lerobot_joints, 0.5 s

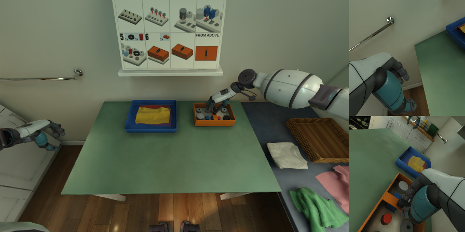R joints 91 55 -92 86 120 -56 -77, 691 -258 89, 2 4 -100, -2 100 4, 12, tips 22 41 153, 29 74 154, 6 74 154. L joints 38 111 -58 130 30 -32 85, 440 548 161, -1 0 -100, -97 -26 1, 56, tips 22 -19 154, 30 -96 155, 6 -96 155. Torso joints 509. Base. Head 0 52. Camera 171 0 693, 61 0 -79, 0 -100 0
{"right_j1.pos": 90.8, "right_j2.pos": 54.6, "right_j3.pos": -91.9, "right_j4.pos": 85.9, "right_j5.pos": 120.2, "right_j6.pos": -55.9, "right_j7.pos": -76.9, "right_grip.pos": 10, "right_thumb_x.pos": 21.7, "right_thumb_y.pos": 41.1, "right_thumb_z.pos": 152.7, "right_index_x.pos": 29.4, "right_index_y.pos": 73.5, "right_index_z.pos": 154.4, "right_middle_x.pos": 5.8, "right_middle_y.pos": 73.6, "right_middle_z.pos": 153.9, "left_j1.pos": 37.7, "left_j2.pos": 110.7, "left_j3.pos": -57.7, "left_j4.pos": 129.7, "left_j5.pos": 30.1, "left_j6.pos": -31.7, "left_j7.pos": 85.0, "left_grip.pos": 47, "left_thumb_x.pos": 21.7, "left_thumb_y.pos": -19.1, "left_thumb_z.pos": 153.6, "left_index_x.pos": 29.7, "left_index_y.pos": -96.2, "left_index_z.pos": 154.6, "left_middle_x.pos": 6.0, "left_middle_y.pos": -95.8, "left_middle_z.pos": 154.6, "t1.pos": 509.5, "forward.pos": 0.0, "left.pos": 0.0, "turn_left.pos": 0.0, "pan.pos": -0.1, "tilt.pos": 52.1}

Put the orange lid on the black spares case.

{"right_j1.pos": 90.5, "right_j2.pos": 54.4, "right_j3.pos": -91.8, "right_j4.pos": 85.5, "right_j5.pos": 120.0, "right_j6.pos": -55.9, "right_j7.pos": -77.1, "right_grip.pos": 0, "right_thumb_x.pos": 21.8, "right_thumb_y.pos": 41.1, "right_thumb_z.pos": 152.7, "right_index_x.pos": 29.4, "right_index_y.pos": 73.5, "right_index_z.pos": 154.3, "right_middle_x.pos": 5.8, "right_middle_y.pos": 73.6, "right_middle_z.pos": 153.9, "left_j1.pos": 37.7, "left_j2.pos": 110.7, "left_j3.pos": -57.6, "left_j4.pos": 129.7, "left_j5.pos": 30.2, "left_j6.pos": -31.8, "left_j7.pos": 84.8, "left_grip.pos": 47, "left_thumb_x.pos": 21.8, "left_thumb_y.pos": -19.2, "left_thumb_z.pos": 153.6, "left_index_x.pos": 29.7, "left_index_y.pos": -96.4, "left_index_z.pos": 154.6, "left_middle_x.pos": 6.2, "left_middle_y.pos": -95.2, "left_middle_z.pos": 154.5, "t1.pos": 509.2, "forward.pos": 0.0, "left.pos": 0.0, "turn_left.pos": 0.0, "pan.pos": -0.1, "tilt.pos": 52.0}
